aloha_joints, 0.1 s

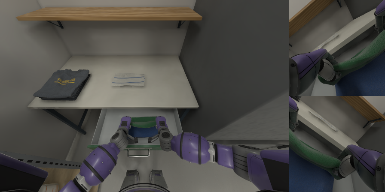R joints 27 34 -81 95 -33 -61 99, 354 -95 759, 28 -1 -96, 96 0 28, 9, tips 16 36 124, 21 60 125, 4 59 125, -13 59 122. L joints -4 17 -32 95 -38 -38 61, 353 108 758, 28 0 -96, -96 0 -28, 7, tips 16 -38 123, 21 -60 125, 4 -60 125, -12 -59 121. Torso joints 541. Base. Head 0 52. Camera 77 0 1429, 62 0 -78, 0 -100 0
[-0.078, 0.304, -0.564, 1.665, -0.659, -0.656, 1.066, 0.08, 0.016, -0.038, 0.123, 0.021, -0.060, 0.125, 0.004, -0.060, 0.125, -0.012, -0.059, 0.121, 0.468, 0.593, -1.414, 1.656, -0.569, -1.069, 1.721, 0.09, 0.016, 0.036, 0.124, 0.021, 0.060, 0.125, 0.004, 0.059, 0.125, -0.013, 0.059, 0.122, 0.541, 0.000, 0.000, 0.000, 0.001, 0.900]

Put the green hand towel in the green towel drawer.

[-0.078, 0.309, -0.570, 1.675, -0.639, -0.672, 1.053, 0.17, 0.015, -0.029, 0.124, 0.021, -0.064, 0.125, 0.004, -0.064, 0.125, -0.012, -0.064, 0.122, 0.468, 0.598, -1.414, 1.668, -0.547, -1.072, 1.707, 0.20, 0.014, 0.027, 0.124, 0.021, 0.065, 0.125, 0.004, 0.065, 0.125, -0.013, 0.064, 0.122, 0.541, 0.000, 0.000, 0.000, 0.001, 0.900]
